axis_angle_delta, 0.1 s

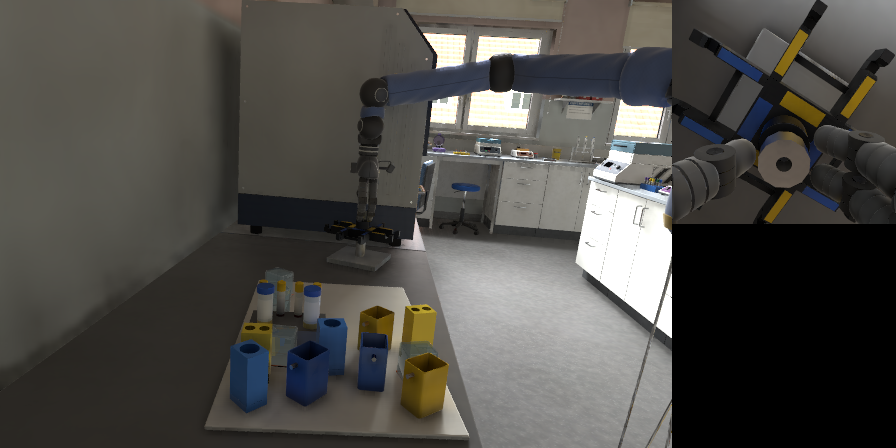R 753 -645 158, 0 0 -100, -4 100 0, 40, tips 0 -32 176, 15 31 178, -15 31 178. Base. Camera 922 786 463, -6 -97 -24, -100 4 7

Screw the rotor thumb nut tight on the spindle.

position: 0.1 0.1 0.1; rotation: 0.00 0.00 1.00 24.5; gripper: 4.1; thumb: 0.0 0.0 0.0; index: 0.0 0.0 0.0; middle: 0.0 0.0 0.0
base: 0.0 0.0 0.0
